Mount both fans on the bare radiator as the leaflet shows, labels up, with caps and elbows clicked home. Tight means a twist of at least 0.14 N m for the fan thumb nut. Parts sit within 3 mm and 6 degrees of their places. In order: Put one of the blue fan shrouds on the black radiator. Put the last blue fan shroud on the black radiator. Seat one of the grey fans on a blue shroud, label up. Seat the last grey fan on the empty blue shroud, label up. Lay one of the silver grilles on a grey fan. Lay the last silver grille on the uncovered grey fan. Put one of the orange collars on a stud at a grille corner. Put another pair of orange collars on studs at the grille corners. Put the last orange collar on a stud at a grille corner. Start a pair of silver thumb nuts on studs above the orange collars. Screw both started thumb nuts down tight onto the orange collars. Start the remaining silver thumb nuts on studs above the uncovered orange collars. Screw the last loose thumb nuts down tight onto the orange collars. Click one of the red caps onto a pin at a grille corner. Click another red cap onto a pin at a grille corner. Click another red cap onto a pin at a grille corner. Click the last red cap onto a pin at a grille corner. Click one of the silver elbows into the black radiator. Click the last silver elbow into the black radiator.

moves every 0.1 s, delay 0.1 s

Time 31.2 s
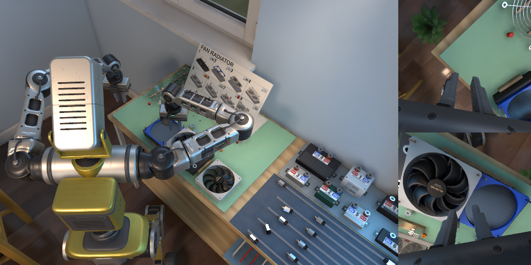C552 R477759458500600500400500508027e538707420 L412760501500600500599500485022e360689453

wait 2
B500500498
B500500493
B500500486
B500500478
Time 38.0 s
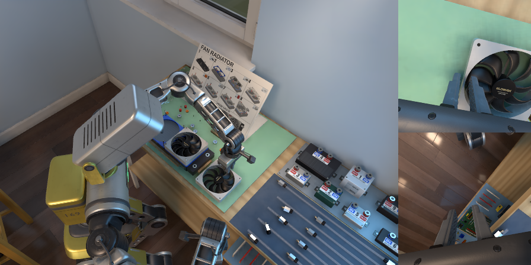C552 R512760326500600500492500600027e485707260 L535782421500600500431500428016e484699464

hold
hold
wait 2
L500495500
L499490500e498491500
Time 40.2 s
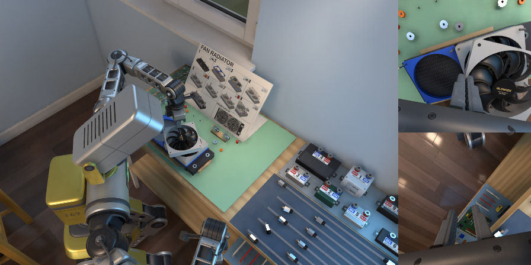C552 R512760326500600500492500600027e484707260 L477757463500600500532499405002e420704503

L452499536500473501500
L457500532500475501500e446537482
L464500527500480501500e457519481
L471501522501485501500e464507484
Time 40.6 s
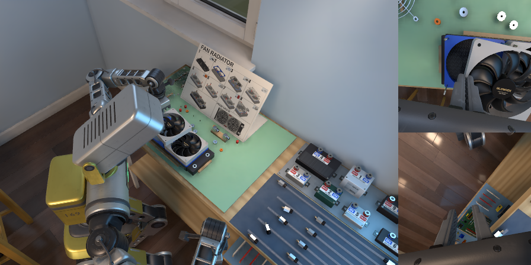C552 R512760326500600500492500600027e484707260 L458757477501600499565499424002e395725498

L481502516501492501500e475502489
L488504509e485500492
L495503504e491497496
L499503502e496495499
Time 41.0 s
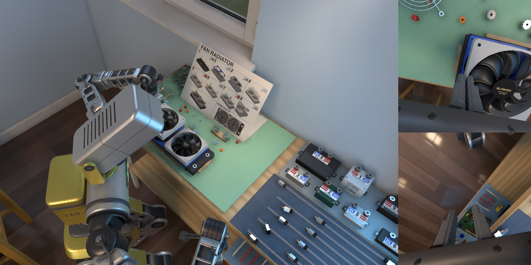C552 R512759326500600500492500600027e485707260 L450758482499600500572500431002e384727492

Le499497500
L501499500500500499500
hold
hold
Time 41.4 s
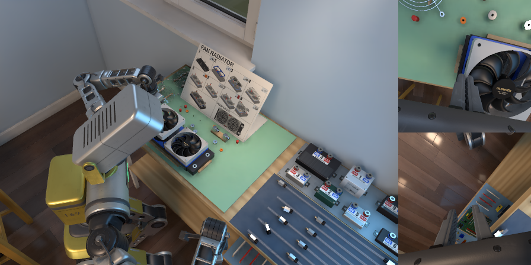C552 R512760326500600500492500600027e485707260 L450759483500600500572500431002e382725492

L501503501499500499500
L501507502e495497498
L501510502499500499500e494494498
L500510501499500499500e493495497
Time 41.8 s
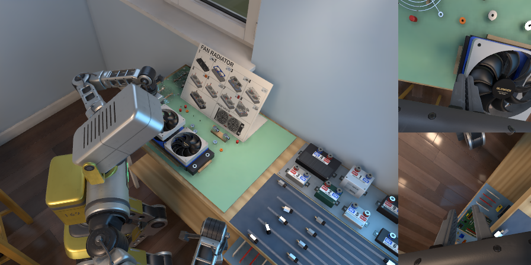C552 R512760326500600500492500600027e485707260 L451761483501600500572499431002e381725491

L500509501
L500509500
L500511500
L500511500
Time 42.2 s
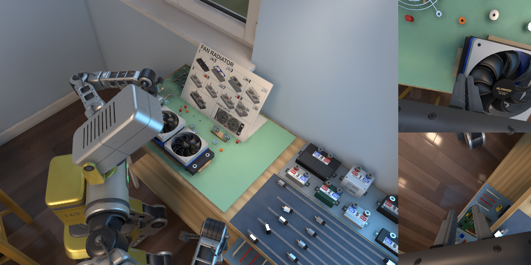C552 R512760326500600500492500600027e485707260 L451764483502600499572498431002e380724491

hold
hold
hold
hold
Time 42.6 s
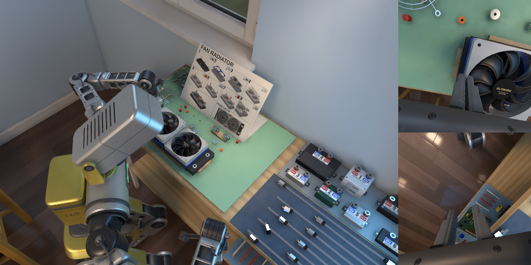C552 R512760326500600500492500600027e485707260 L451766483502600500572498431002e379723490

L500500500500500500500
hold
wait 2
L500500500500500500514
hold
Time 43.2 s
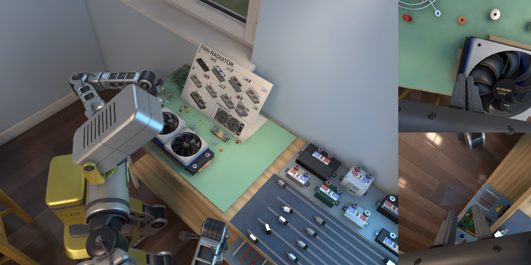C552 R512760326500600500492500600027e485707260 L451766483502600500572498431002e379724490

hold
hold
L500499500
L500494501499500501500
L500490501500503502540
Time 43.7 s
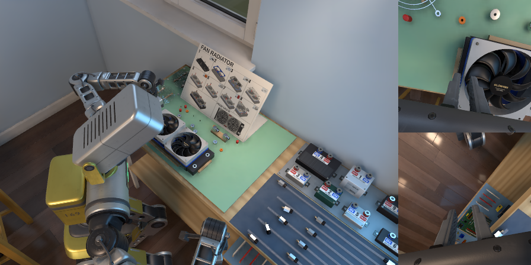C552 R512760326500600500492500600027e485707260 L451766483502600500572498431016e379724490

L500489500500510502540e503492504
L501490499501520501540e504491504
L501495499500533500538
L500499499500544500500
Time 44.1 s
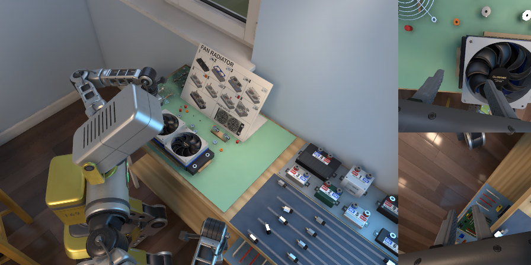C552 R512760326500600500492500600027e485707260 L451761483500600500556500417085e381721492

L500500500500549500500e501500500
L501500499500550500500
L501500499500551500500
L501500499500549500500e500501500
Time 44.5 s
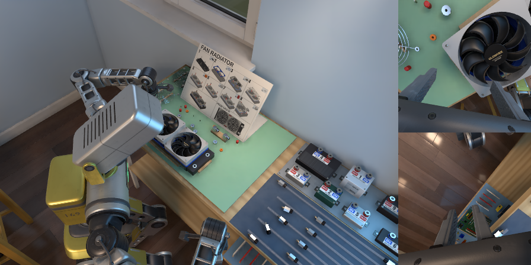C552 R512760326500600500492500600027e485707260 L451761483500600500488500401094e381720492

L500500499500543500500
L501501500500534500500
L500505500500523500500
L500509500500513500500e498504499
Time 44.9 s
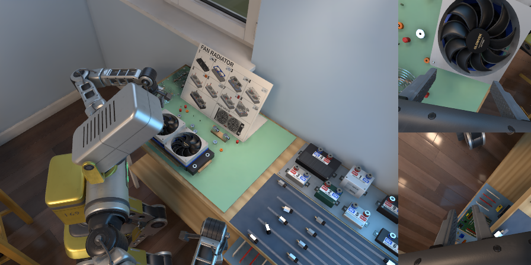C552 R512760326500600500492500600027e485706260 L451761483500600500440500420094e381720492

L500513500e498503499
L500514500
L500515500500500500500
L500515500
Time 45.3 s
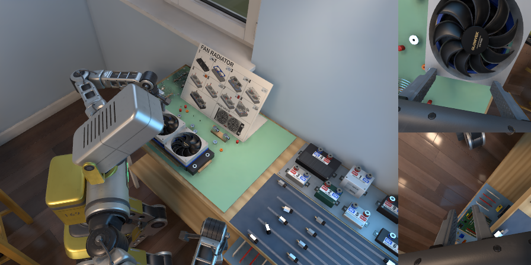C552 R512760326500600500492500600027e485707260 L451767483500600500431500428094e380721492

L500517500
L500523500
L500528500
L501502502500500500500
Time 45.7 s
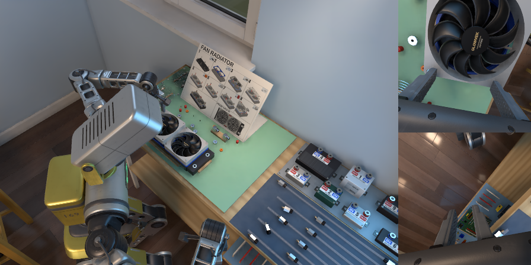C552 R512760326500600500492500600027e485706260 L451768483500600500430500428094e380720491

L501501502500500500500
hold
hold
hold
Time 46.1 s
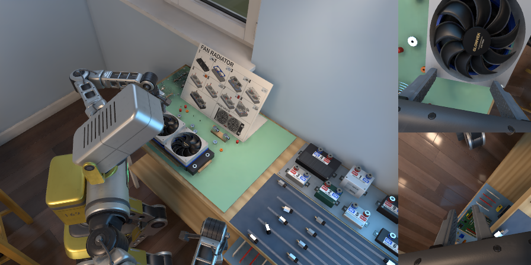C552 R512760326500600500492500600027e485707260 L452769483501600499430500428094e380720491

L500497500
L500492500
L500490500500500501500
L501492500500497501500
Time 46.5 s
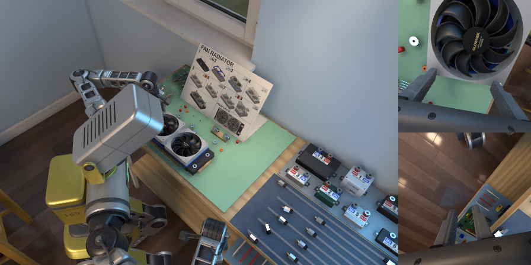C552 R512760326500600500492500600027e485707260 L452766483500600499430500428094e380720491

L506496498501484501500
L511498496500470501516
L515499493500458500500e517498509
L517500492500450500500e518497510
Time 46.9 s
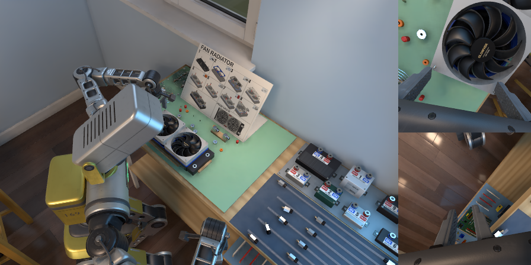C552 R512760326500600500492500600027e485707260 L455765482499600499455499411110e384718494

L519500492500447500500e522496510
L519501492500447500500
L518500493500449499500
L516501493500452500500
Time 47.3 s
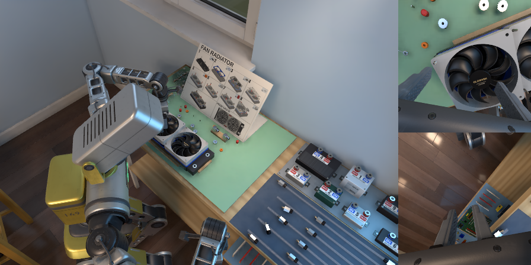C552 R512760326500600500492500600027e485706260 L462765479500600499519499402110e393717498

L513502494500462500500
L510505496500473500500
L504510498500486500500
L501514499500495500500
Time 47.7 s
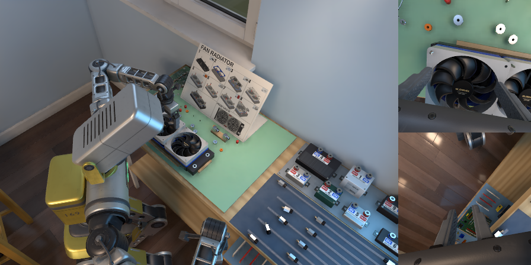C552 R512760326500600500492500600027e485706260 L468766476500600499571499429110e399714500

L500516500
L500518501
L500522501
L500519501
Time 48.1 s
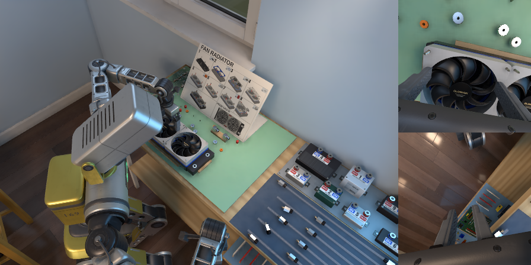C552 R512760326500600500492500600027e484706260 L468771476502600499572498431110e399714500

L499519501
hold
hold
hold
L499511502
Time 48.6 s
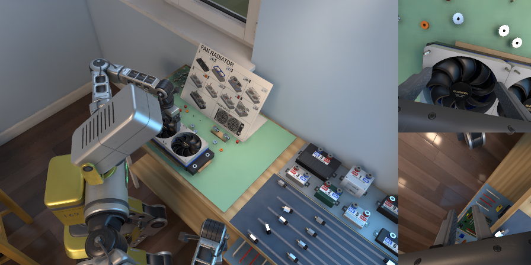C552 R512760326500600500492500600027e485706260 L468771476501600501572500431109e400714500

L499503502
L499492502
L499481506499500500460
L498479516500503499460e492503497
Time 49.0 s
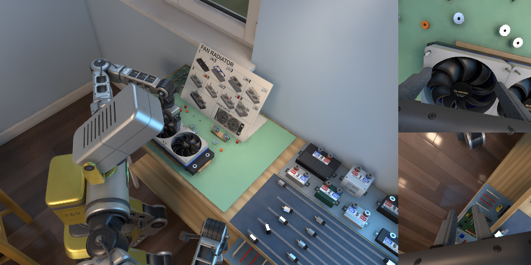C552 R512760326500600500492500600027e485707260 L468771476500600500572500431110e400714500

L497486530500507500460e489506496
L496494546500511500460
L496499558500515500460
L494503563500517500481
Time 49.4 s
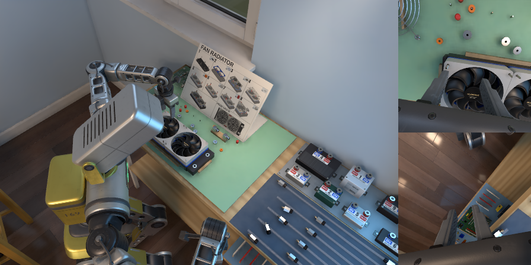C552 R512759326500600500492500600027e485706260 L467763488500600499565499424040e396716499

L494505564500517500500
L495507564501517500500
L495509564501517500500e510499503
L495510564501518500500e514500504
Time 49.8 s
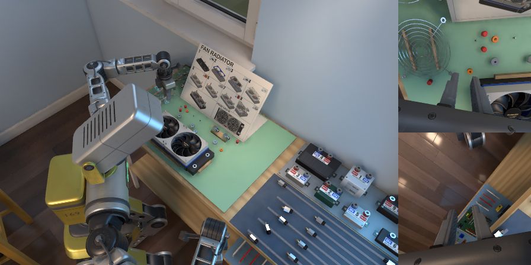C552 R512760326500600500492500600027e485706260 L464765512500600498548499412021e394715499

L495510564501518500500
L496509564501517500500
L496509562501517500500
L496510554501515500500
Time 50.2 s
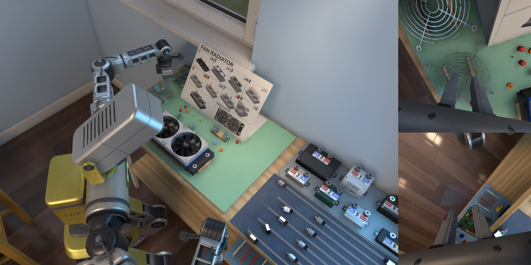C552 R512760326500600500492500600027e485706260 L462769542500600498522498402021e403714501

L497510545501512500500
L499510534501509500500
L500511522
L500509512
